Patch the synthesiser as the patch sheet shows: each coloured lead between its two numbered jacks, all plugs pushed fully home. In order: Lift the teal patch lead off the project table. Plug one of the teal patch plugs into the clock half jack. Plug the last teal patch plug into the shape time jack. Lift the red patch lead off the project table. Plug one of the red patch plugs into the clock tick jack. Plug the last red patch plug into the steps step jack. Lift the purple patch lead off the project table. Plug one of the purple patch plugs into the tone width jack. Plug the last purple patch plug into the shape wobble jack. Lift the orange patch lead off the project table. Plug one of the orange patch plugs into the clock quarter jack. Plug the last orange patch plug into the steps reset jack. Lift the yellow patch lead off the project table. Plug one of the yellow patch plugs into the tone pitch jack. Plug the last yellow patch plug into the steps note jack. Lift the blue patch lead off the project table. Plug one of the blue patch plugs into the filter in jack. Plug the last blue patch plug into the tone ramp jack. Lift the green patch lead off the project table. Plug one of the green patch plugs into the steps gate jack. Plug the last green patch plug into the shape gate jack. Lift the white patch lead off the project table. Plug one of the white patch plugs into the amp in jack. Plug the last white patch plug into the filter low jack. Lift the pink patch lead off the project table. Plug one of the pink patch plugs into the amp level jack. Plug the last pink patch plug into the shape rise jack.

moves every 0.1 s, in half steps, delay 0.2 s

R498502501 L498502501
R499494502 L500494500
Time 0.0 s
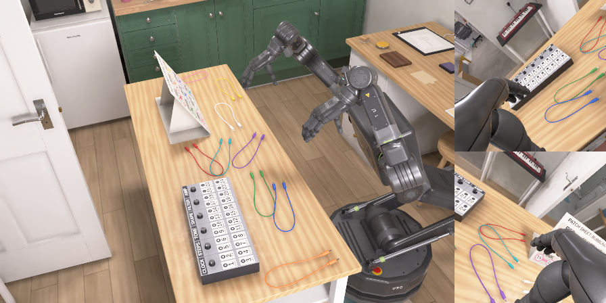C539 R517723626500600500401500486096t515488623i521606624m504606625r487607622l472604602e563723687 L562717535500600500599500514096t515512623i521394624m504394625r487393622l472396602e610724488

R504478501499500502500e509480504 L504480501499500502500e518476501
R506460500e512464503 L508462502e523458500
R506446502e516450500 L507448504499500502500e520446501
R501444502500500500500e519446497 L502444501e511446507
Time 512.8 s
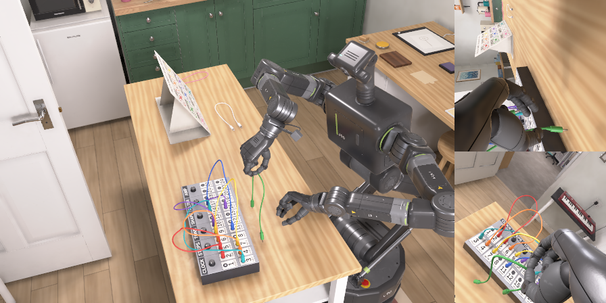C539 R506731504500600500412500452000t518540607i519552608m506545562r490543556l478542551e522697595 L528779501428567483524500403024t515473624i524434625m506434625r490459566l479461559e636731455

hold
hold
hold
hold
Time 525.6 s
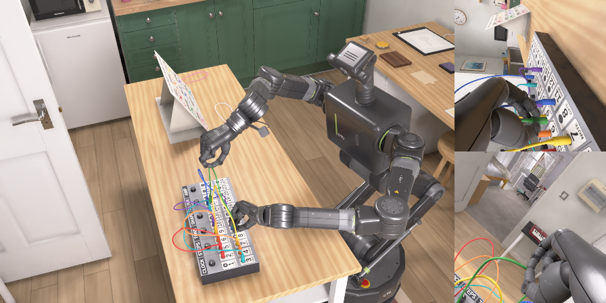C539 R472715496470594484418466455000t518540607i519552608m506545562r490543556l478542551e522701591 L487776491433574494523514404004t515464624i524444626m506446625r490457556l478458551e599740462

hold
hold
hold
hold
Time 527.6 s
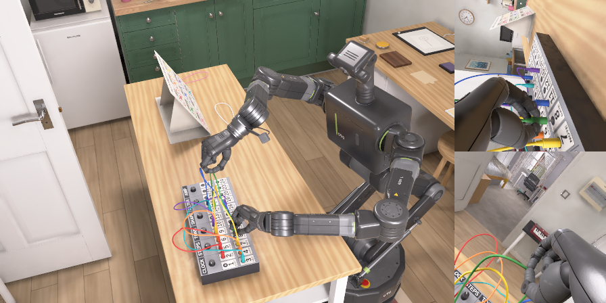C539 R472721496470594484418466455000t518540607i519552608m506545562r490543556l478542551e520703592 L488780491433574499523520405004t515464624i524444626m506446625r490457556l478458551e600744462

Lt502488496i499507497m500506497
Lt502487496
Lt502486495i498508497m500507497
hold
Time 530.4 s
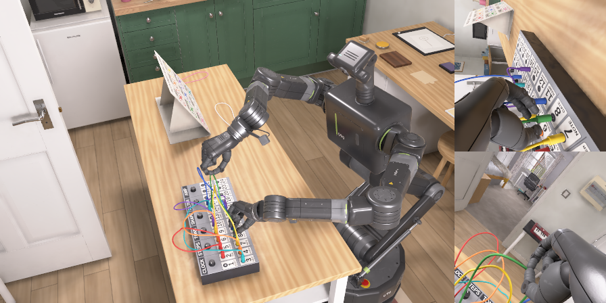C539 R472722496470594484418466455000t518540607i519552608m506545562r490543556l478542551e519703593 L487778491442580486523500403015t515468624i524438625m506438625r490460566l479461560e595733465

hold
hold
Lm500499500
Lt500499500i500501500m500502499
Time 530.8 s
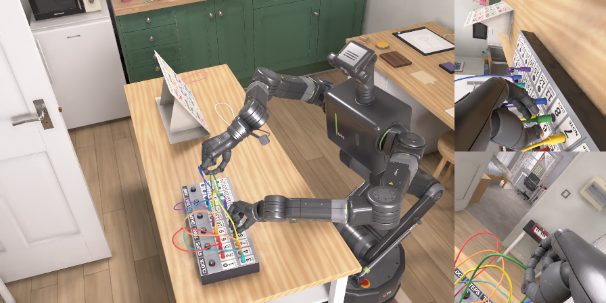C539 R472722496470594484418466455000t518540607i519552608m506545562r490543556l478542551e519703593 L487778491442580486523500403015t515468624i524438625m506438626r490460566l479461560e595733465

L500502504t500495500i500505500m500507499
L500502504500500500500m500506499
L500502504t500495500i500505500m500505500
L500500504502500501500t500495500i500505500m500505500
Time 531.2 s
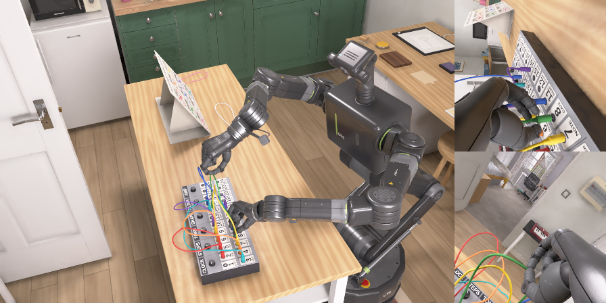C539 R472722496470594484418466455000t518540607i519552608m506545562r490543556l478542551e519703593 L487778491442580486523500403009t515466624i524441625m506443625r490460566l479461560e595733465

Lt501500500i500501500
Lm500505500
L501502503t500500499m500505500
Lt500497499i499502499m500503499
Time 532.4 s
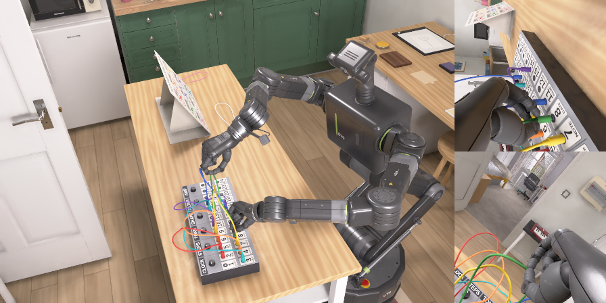C539 R472722496470594484418466455000t518540607i519552608m506545562r490543556l478542551e519703593 L487779491441580487523501403000t514462624i524444625m506450624r490460562l479460556e595734465

L501524498t503485494i498509497r500499498l500500498
L501528498t504484494i498510497m500506497r500499498l500499498
L501532498t504483494
L501536498t505482493i498511496m499506497r500499499
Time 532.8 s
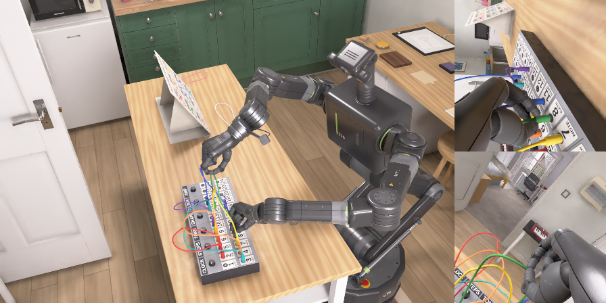C539 R472722496470594484418466455000t518540607i519552608m506545562r490543556l478542551e519704593 L487780491441580487523501403000t512461624i524444625m506451624r490459559l479459554e595735465

L500530500
Lt507481492i497512495m499506496r500499499l500500499
hold
hold
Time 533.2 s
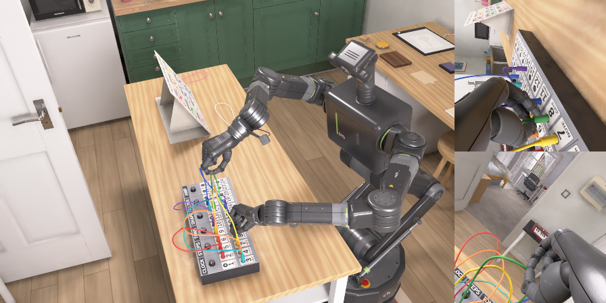C539 R472722496470594484418466455000t518540607i519552608m506545562r490543556l478542551e519704592 L487782491440579487524501403000t510460623i524444626m505452624r490458558l479459553e595737465

Lt508481493r499499498l500500499
hold
hold
hold
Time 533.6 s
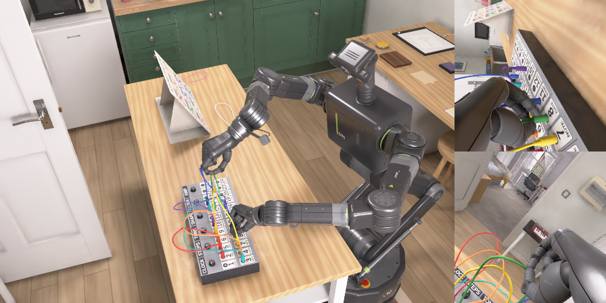C539 R472722496470594484418466455000t518540607i519552608m506545562r490543556l478542551e519704592 L487782491441579487524501403000t509459623i523443626m505452623r490457556l478459551e595737465

hold
L500514500t508483494i498512496m500506497
L500504500t507492498i499505498m500498500r500501503l501501502
L499502502t506506500i500496499m501487501r500501504l501502506
L501502503t505513502i500491500m501482502r500502508
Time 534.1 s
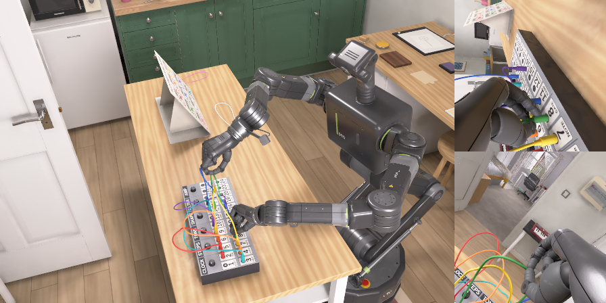C539 R472722496470594484418466455000t518540607i519552608m506545562r490543556l478542551e519704592 L487782491441580487523501403000t510459623i524443626m505452624r490457556l478459551e595737465

L507494504t505515502i500491500m501484502r500501505
L512482507t503512501i500493500m501489501r500500502
L522464510t501504500i500498500m501492501r500500502l500500502e514472494
R503500506 L533452511t500502500e524466490
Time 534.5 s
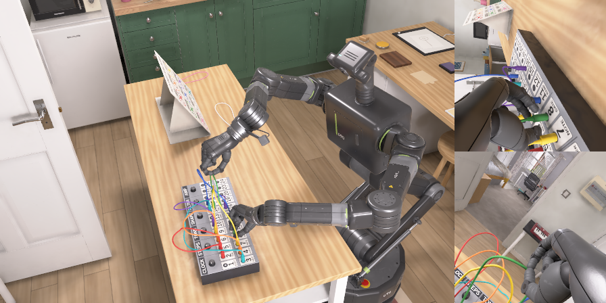C539 R472722496470594484418466455000t518540607i519552608m506545562r490543556l478542551e519704593 L488781490442580487524501403020t515471624i524434626m506437625r490459563l479461557e595736465

R507500508 L548444517499500502500t500499500i500501500e541464483
R511500508501500498500 L565450523499500502500m500501500r500500502l501500501e554466479
R518498512502500496500 L578468533498500504500m500503500e564472478
R524496515503500495500e505484507 L587486540497500505500e570476479
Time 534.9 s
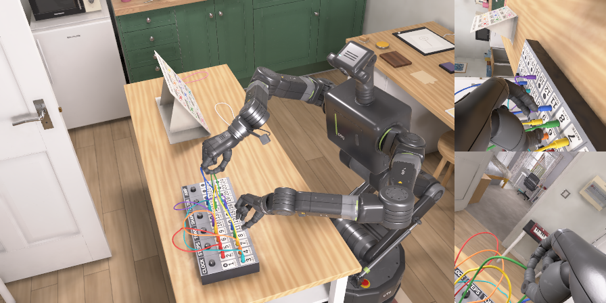C539 R473722497470594484418466455000t518540607i519552608m506545562r490543556l478542551e519703593 L496771493441580486523500403027t516474624i524433626m507430626r490459565l478461559e601730462

R527494517503500495500 L587500545499502506500e571482482
R529492518503502495500 L589500546499502506500
R527496517503500495500 L587504545498500504500
R527496517503500495500 L586502547497500505500
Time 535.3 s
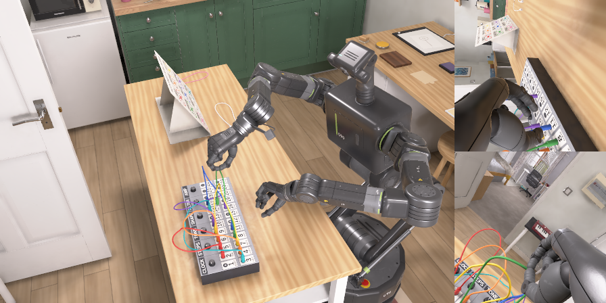C539 R478721499473595485417469454000t518540607i519552608m506545562r490543556l478542551e519700595 L513767501437577485523500403025t516473624i524433625m507433626r490459566l479461559e617724458

R529496518503500495500 L582506551499500506500e559488496
R533498518503500495500 L575514554499500506500
R550502520502500492500 L550524559498500508500
R565510523506500489500 L521536562498500508500
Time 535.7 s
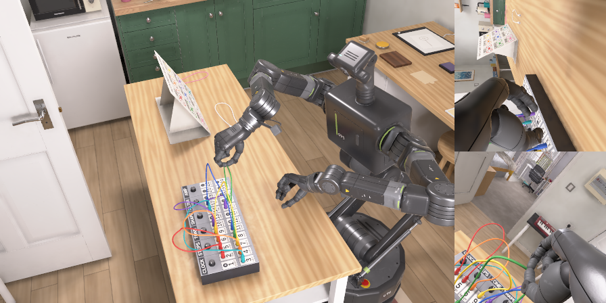C539 R484719502476596488415473454000t518540607i519552608m506545562r490543556l478542551e519699598 L530768511434573484524500403025t516473624i524433625m507433626r490459566l479461559e630722457

R570516522507500488500 L501544562498502508500t499499500
R568520521507500488500e507486508 L494544558498502508500
R565526519506500489500 L493530542
R560528519505500491500 L497516526
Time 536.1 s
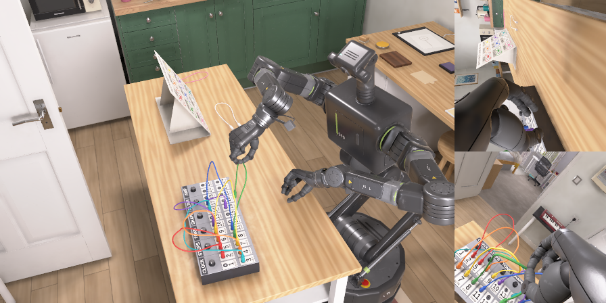C539 R499722507484598491414482453000t518540607i519552608m506545562r490543556l478542551e519696601 L534776524429569483523499403024t515473624i524433625m507433626r490459566l479461559e626724457

R556532519504500493500 L499508515
R551536519504500493500 L498508512
R542542518505500491500 L494508511
R533548515505500491500 L493508510
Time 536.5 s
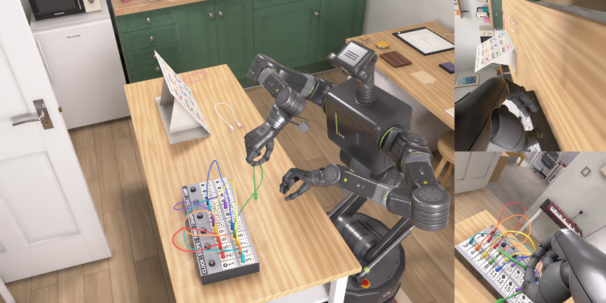C539 R510729511489599494413488453000t518540607i519552608m506545562r490543556l478542551e519695603 L533778528429568482523499403024t515472624i524433625m507433626r490459566l479461559e621727457

R519554515505500491500e492510502 L488506505
R509554514505500491500 L487504502
R500554513505500491500 L487504500
R493554510505500491500 L485502499
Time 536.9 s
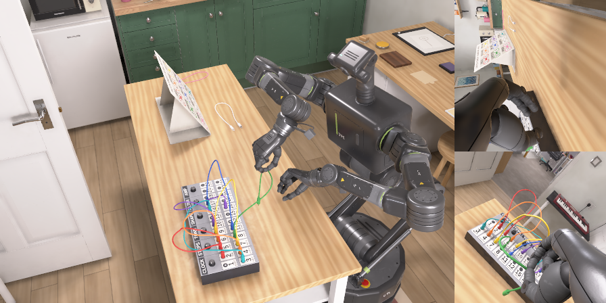C539 R515738513494600497412494452000t518540607i519551608m506545562r490543556l478542551e517697603 L531779529429568482523499403024t515472624i524433625m507433626r490459566l479461559e619728457

R485548508 L479502498
R479540505502500496500 L470500497
R479532505 L466500495
R483528502 L471500496
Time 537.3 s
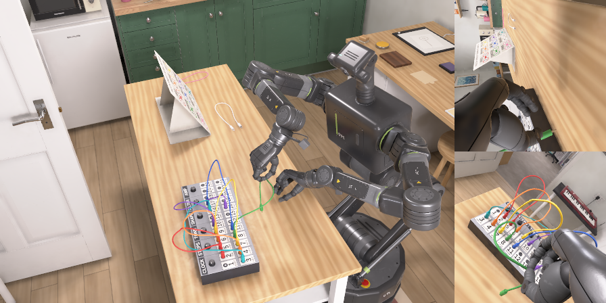C539 R512749515499600500412500452000t518540607i519551608m506545562r490543556l478542551e513703604 L526779527429568483523499403024t515472624i524433625m507433626r490459566l479461559e616727458

R488522501 L483502498e486486509
R495518502 L495502502
R499516502
R501516503
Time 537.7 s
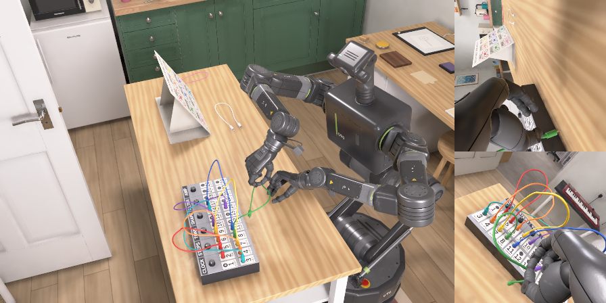C539 R510753515500600501412500452000t518540607i519551608m506545562r490543556l478542551e512706604 L522779526429568482523499403024t515472624i524433625m507433626r490459566l479461559e613725459

R501514503
R501510503
L501502503
hold
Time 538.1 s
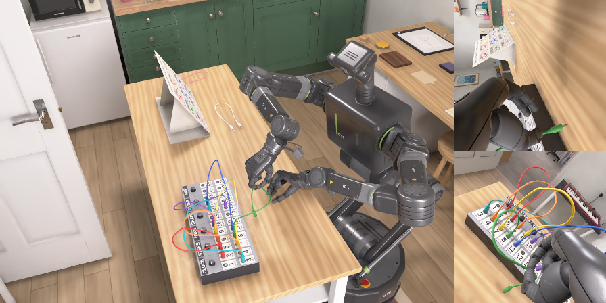C539 R509756515500600501412500452000t518540607i519551608m506545562r490543556l478542551e511707604 L522779526429568483523499403024t515472624i524433625m507433626r490459566l479461559e613725459

hold
L487510500499500497500
L470522497499500493500
R500502504 L453532495500500487500
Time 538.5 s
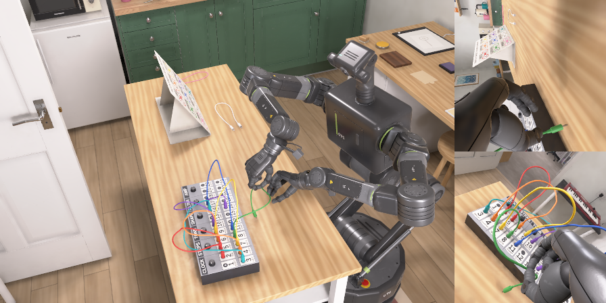C539 R510756515500600501412500452000t518540607i519551608m506545562r490543556l478542551e511708604 L521779526429568483523499403024t515472624i524433625m507433626r490459566l479461559e613725459

L446536496501498485500
L446534494500498487500
L457532495500500491500
L469528495
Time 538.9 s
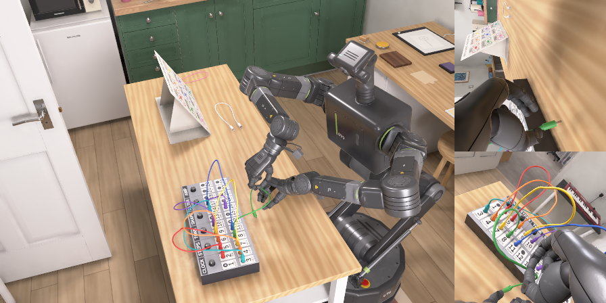C539 R509756515500600501412500452000t518540607i519551608m506545562r490543556l478542551e511708604 L512786525436575483524498403024t515472624i524433625m507433626r490459566l479461559e604720463

L480528496
L485520499
L491514500e491504504
hold
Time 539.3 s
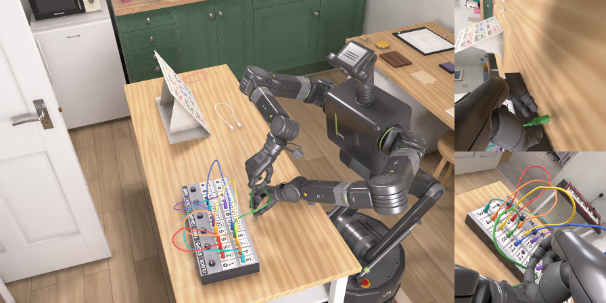C539 R509756515500600501412500452000t518540607i519551608m506545562r490543556l478542551e511708604 L505792523438577483523497403024t515472624i524433625m507433626r490459566l479461559e597721466

L501504503
hold
hold
hold
Lt500498500i500503500m500504500
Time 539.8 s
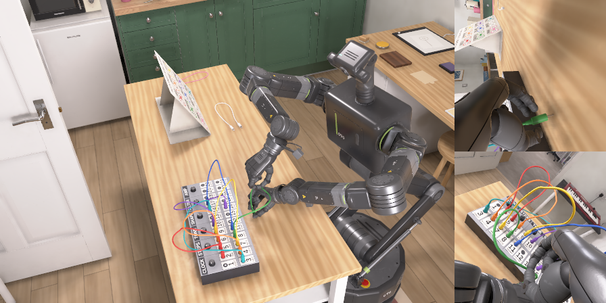C539 R509756515500600501412500452000t518540607i519551608m506545562r490543556l478542551e511708604 L504793522438576483523497403024t515472624i524433625m507433626r490459566l479461559e595722467

Lt500495500i500505500m500506500
Li500505500
Lt500496500i500506500m500506500
Lt500496500i500506500m500506500
Lt500496500i500506500m500506500
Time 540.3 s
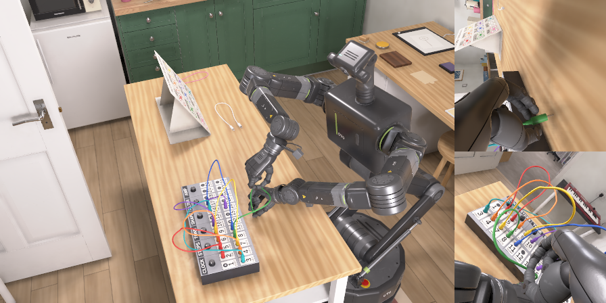C539 R509756515500600501412500452000t518540607i519551608m506545562r490543556l478542551e511708604 L504793522438576483523497403014t515468624i524439626m507439626r490459566l479461559e595722467

Lt500496500i500506500m500506500
Lt500501500i500501500m500506500
Lt501495499i499504499m499503499
Lt501489497i499506498m499505497r500500498l500500499
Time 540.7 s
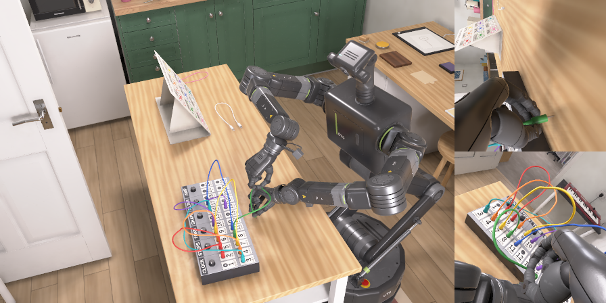C539 R509756515500600501412500452000t518540607i519551608m506545562r490543556l478542551e511708604 L504793523438576483523497403007t515467625i524444626m507446627r490459566l479461559e595722467

Lt501484495i498508497m499506496r500500497l500500497
Lt501487496i499507497m500505497
Lr500500497
Lr500500497l501499498
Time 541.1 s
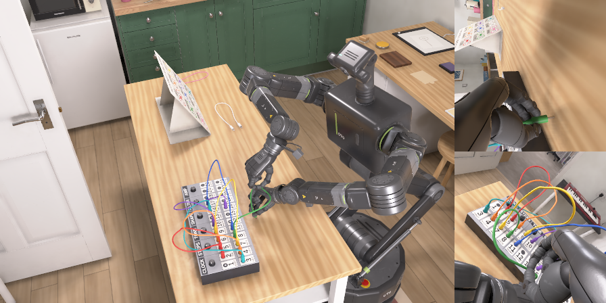C539 R509756515500600501412500452000t518540607i519551608m506545562r490543556l478542551e511708604 L504793523438576483523497403004t514465624i524444626m506447625r490459564l479461557e595722467

Li498507498l501499498
Lr500500497l501499498
Ll500500498
R499498502 L503498504
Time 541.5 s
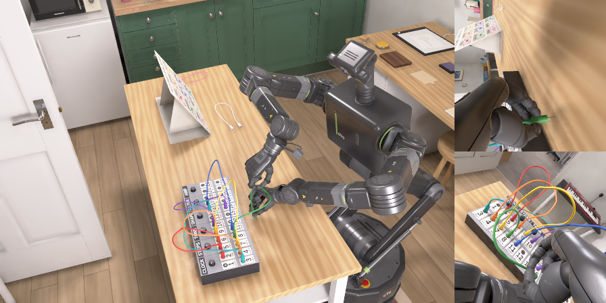C539 R509756515500600501412500452000t518540607i519551608m506545562r490543556l478542551e511708604 L504793522438576483523497403004t514465624i525444626m507447625r490459561l479460555e595722467

R491484504497500505500 L503478504501500503500r500499497l500500498
R481464506494500511500e506478514 L501452503502498508500
R468444508490500515500e506472522 L501426503506498514500
R458430507488500518500e507470524 L499410502507500517500r500499499l500499499
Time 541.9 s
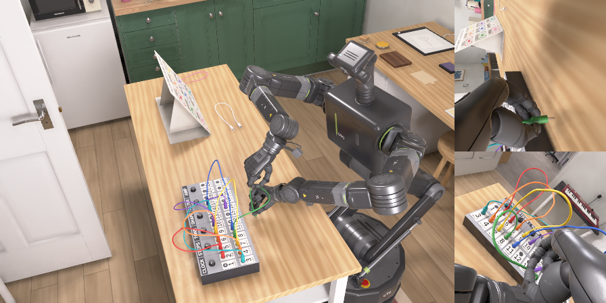C539 R508754515498600499412498452000t518540607i519551608m506545562r490543556l478542551e511707604 L504790523437576483523498403004t514465624i524444626m507447625r490459558l479460553e596721467

R452422506489500521500 L494404499508500515500
R448424504490500519500 L486410497506500514500
R432440500491500516500 L467430494504498514500r500499499l500499499
R417462494492500514500 L447454489505498512500
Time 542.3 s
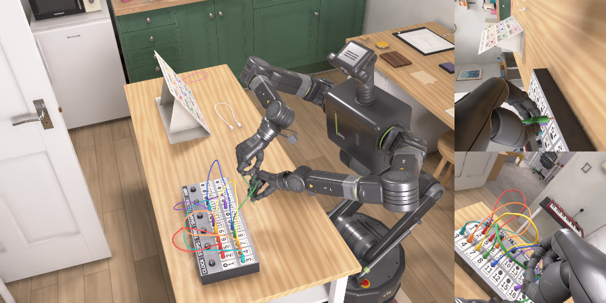C539 R499739515485598491414482453000t518540607i519551608m506545562r490543556l478542551e512701609 L503771522429569486524505403004t514465624i524444626m507447625r490458557l478459551e603717465

R407486491494500511500 L430478487504500509500e461536509
R405502487495500509500 L420494484503500506500e452546513
R403506486496500507500 L415500484502500505500t502487496i498508497m499506497e447548519
R407508486496500507500 L420504484502500505500t502485495i498509497m499507497
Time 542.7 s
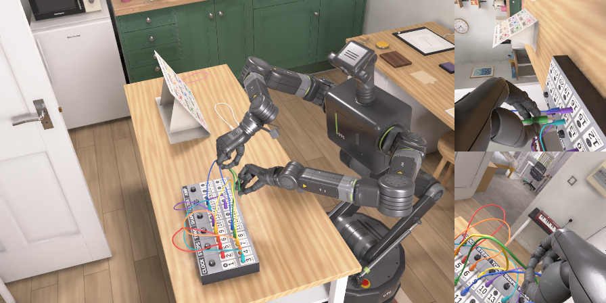C539 R481732513477596487415473454000t518540607i519551608m506545562r490543556l478542551e511702610 L491762519424564488524510403004t514465624i524444626m507447625r490457556l478458551e600721465

R407510486495500509500e496526473 L420504484501500507500
R412518487493500508500e497528469 L426512485502498508500t502485495
R437530491 L447526489
R468544496498500504500 L472542494
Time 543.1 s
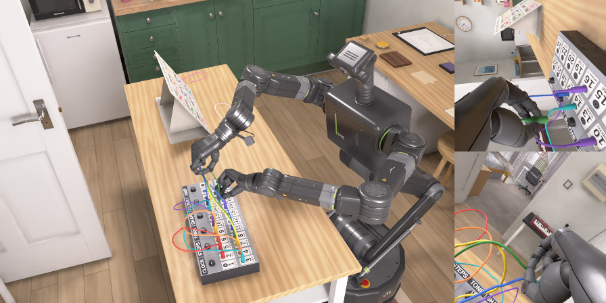C539 R460734509472595485417468455000t518540607i519551608m506545562r490543556l478542551e510708606 L473763515422561489523512403003t514464624i525444626m506448625r490457556l478458551e589732469

R489550499 L489546499t502488496i498509497m500505497
R500548500 L499546502t502490497i498508497m500504498
R503542504 L504538502
R504528502 L502530501
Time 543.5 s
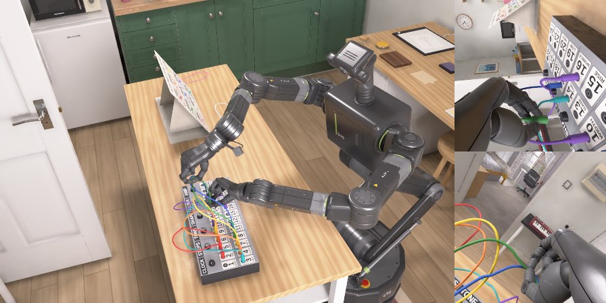C539 R453742507470594484417466455000t518540607i519551608m506545562r490543556l478542551e509713603 L467771514421560489524513404002t514463624i525444626m506448625r490457556l478458551e583741473

R502516501
hold
L504500502
hold
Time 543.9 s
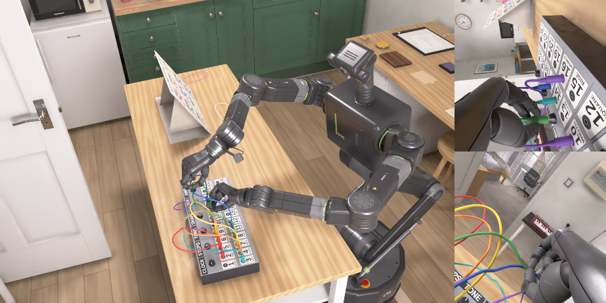C539 R453747507470594483417466455000t518540607i519551608m506545562r490543556l478542551e507716604 L467776513421560489524513404003t514464624i525444626m506448625r490457556l478458551e583745473

hold
hold
hold
L502500501
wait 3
R503504499 L502502501503500499500
R503508499 L501504498507500495500
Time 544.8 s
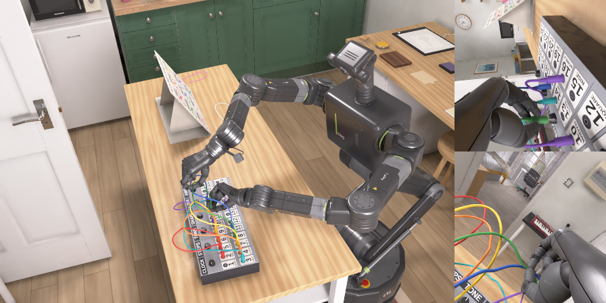C539 R453747507470594483417466455000t518540607i519551608m506545562r490543556l478542551e507716604 L467776513421560489524513404003t514464624i525444626m506448625r490457556l478458551e583745473

R502512501 L499506497512500491500e494508506
R500512500 L498504499514500491500
R500514500 L500506500513500493500
R502514501e502500496 L500508500510500494500
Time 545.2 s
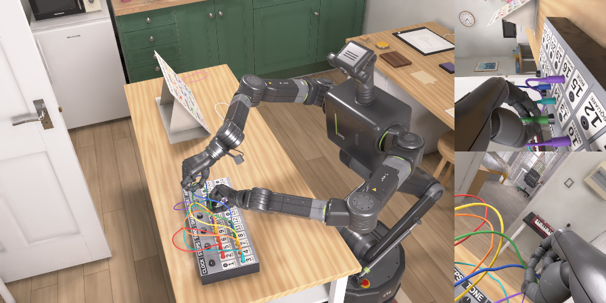C539 R453749507470594483417466455000t518540607i519551608m506545562r490543556l478542551e507717604 L467777513424564493524519405003t514464624i525444626m506448625r490457556l478458551e583746473

R504514502 L502508501506500497500
R501510503 L502510501
R501510503 L502512501
R501512503 L502514501
